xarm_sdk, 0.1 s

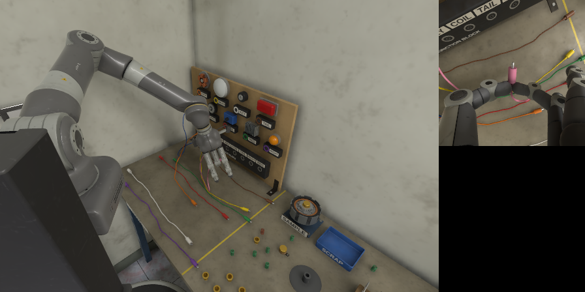R 452 -379 139, 7 -28 -96, -99 -17 -2, 0, tips 0 -13 158, 30 104 173, 0 10 160, -30 95 176. Base. Camera -367 -329 798, 82 -6 -58, -7 -100 0
arm.set_servo_cartesian([452.0, -378.9, 139.2, -178.8, -16.9, -80.7])
arm.set_gripper_position(0)
arm.move_thumb(0.0, -12.9, 157.6)
arm.move_index(30.3, 103.6, 172.8)
arm.move_middle(0.0, 10.3, 159.6)
arm.move_ring(-30.3, 95.1, 176.4)
base.move(0.0, 0.0, 0.0)

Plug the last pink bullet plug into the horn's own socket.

arm.set_servo_cartesian([493.2, -350.2, 153.1, -177.1, -17.6, -74.2])
arm.move_thumb(0.0, -6.0, 153.5)
arm.move_index(30.3, 102.6, 172.8)
arm.move_middle(0.0, -0.7, 153.6)
arm.move_ring(-30.3, 94.6, 176.7)
